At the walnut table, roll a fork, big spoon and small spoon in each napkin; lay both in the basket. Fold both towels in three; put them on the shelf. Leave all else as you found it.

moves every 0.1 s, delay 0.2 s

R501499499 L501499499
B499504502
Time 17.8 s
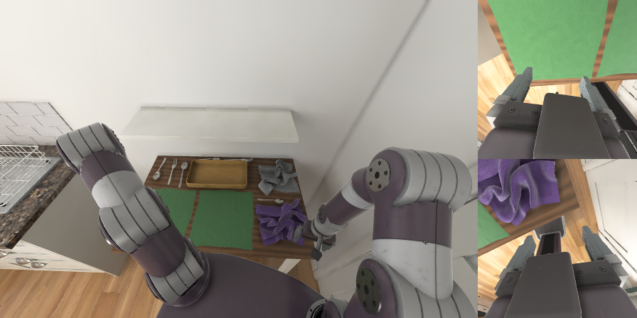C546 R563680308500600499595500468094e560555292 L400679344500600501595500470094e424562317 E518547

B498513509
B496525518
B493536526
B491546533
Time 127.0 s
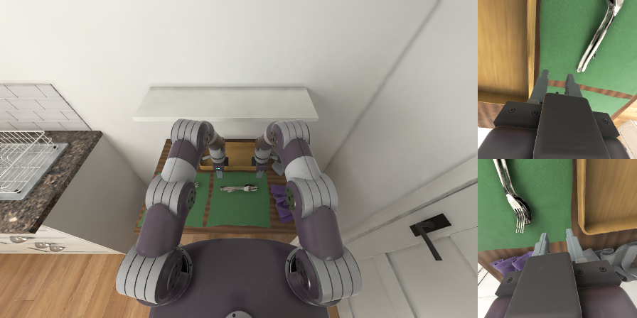C552 R523700381500600500500500600035e530587337 L473698382500600500500500400035e464587338 E500552

hold
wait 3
R499499499
hold
hold
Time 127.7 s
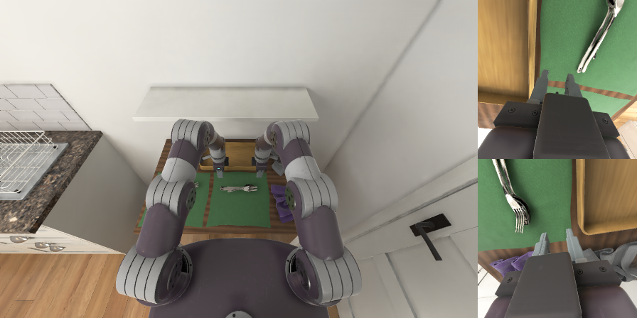C552 R523700381500600500500500600035e531587337 L473698382500600500500500400035e464587338 E500552

hold
R500501500 L500501500
R500503501 L500503502
R500506503 L500505505
R500509504 L500508506500500501500
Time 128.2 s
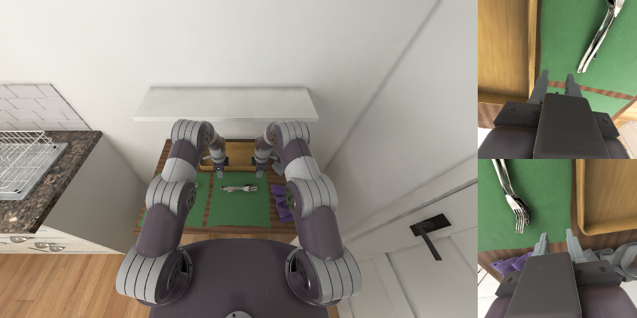C552 R523700381500600500500500600035e530588338 L473699382500600500500500400035e464588338 E500552

R500511503 L500510506
R500511502 L500511504
R500511501 L499511502
R500511500 L500511501
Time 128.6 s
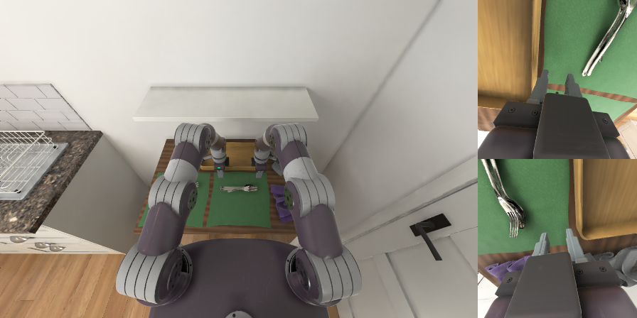C552 R523704383500600500500500600035e530592339 L473702385500600500500500400035e464592340 E500552

R500510499 L500511500
R500509499500500500500 L500510500
R500507499 L500507499
R500504499 L500503500
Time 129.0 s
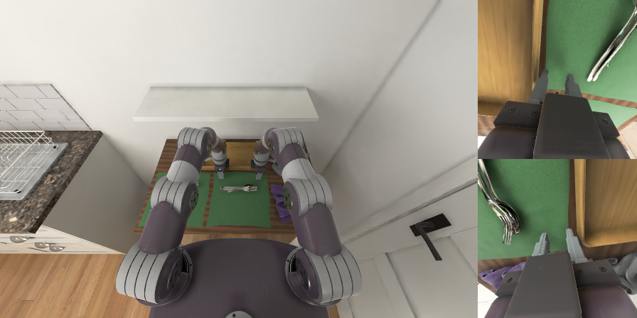C552 R523709383500600500500500600035e530597340 L473708386500600500500500400035e464598341 E500552

L500501499
hold
hold
hold
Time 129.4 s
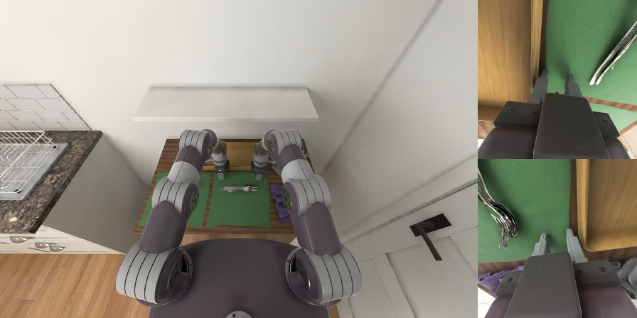C552 R523712383500600500500500600035e530599340 L473710386500600500500500400035e464600341 E500552

R500500500 L500500499
R500501499 L500501499
R500501499 L500501499
R500501499 L500501499
R500501499 L500502499
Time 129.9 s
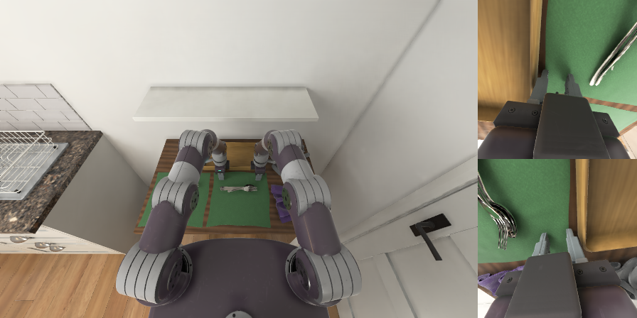C552 R523712384500600500500500600035e530599341 L473710386500600500500500400035e464600342 E500552

R500502498
L500502499
hold
R500502498500500500496 L500501498500500500496
